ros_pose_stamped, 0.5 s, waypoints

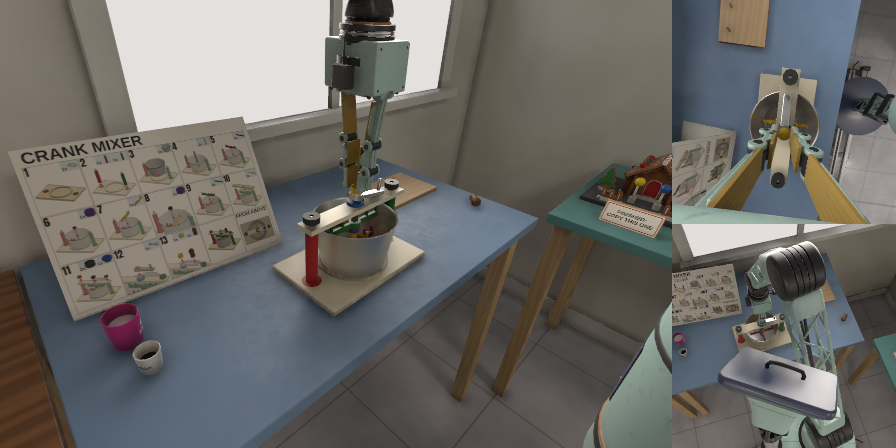R 572 287 204, 0 0 -100, -95 -32 0, 23. Base. Camera -10 607 488, 78 -37 -51, -41 -91 3
pose: {position: {x: 0.5719, y: 0.2872, z: 0.2041}, orientation: {x: -0.812, y: 0.584, z: -0.002, w: 0.000}}
gripper: {position: 0.0226}
base: {forward: 0.0000, left: 0.0000, turn_left: 0.000}

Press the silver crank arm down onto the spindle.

pose: {position: {x: 0.5720, y: 0.2874, z: 0.1973}, orientation: {x: -0.812, y: 0.584, z: -0.002, w: 0.000}}
gripper: {position: 0.0004}
base: {forward: 0.0000, left: -0.0002, turn_left: 0.000}
